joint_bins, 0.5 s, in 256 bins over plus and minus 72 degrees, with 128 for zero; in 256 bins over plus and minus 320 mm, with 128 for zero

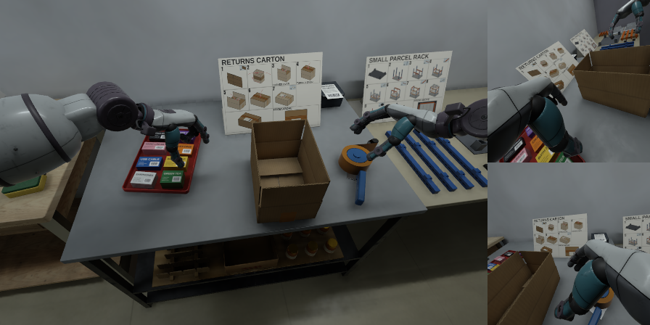R joints 33 86 -31 108 110 -26 18, 628 -420 283, 5 64 -77, 100 -7 1, 91, tips 21 2 154, 30 114 155, 6 113 154. L joints 88 50 -80 108 74 -45 17, 686 74 248, -8 -19 -98, -73 68 -7, 59, tips 22 -5 154, 21 -116 155, 9 -54 93. Torso joints 508. Base. Head -8 49. Camera 174 -10 755, 66 -9 -75, -13 -99 0

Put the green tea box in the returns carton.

128 128 128 128 128 128 128 194 128 128 128 128 128 128 128 128 128 125 118 134 96 172 107 30 108 128 129 128 128 129 128 128 128 128 128 128 128 128 128 128
